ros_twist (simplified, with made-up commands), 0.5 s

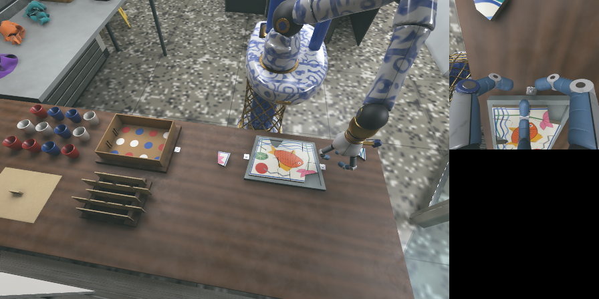R 413 245 40, -4 2 -100, 91 -41 -4, 39, tips 0 -28 132, 24 14 133, -24 14 133. Base. Camera 873 -97 753, -52 -8 -85, -15 99 0

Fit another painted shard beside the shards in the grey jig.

twist: {linear: {x: -0.094, y: 0.169, z: -0.008}, angular: {x: -0.03, y: -0.08, z: 1.17}}
gripper: {position: 0.039}
thumb: {thumb_x: 0.000, thumb_y: 0.000, thumb_z: 0.000}
index: {index_x: 0.000, index_y: 0.000, index_z: 0.000}
middle: {middle_x: 0.000, middle_y: 0.000, middle_z: 0.000}
cmd_vel: {linear: {x: 0.000, y: 0.000}, angular: {z: 0.000}}
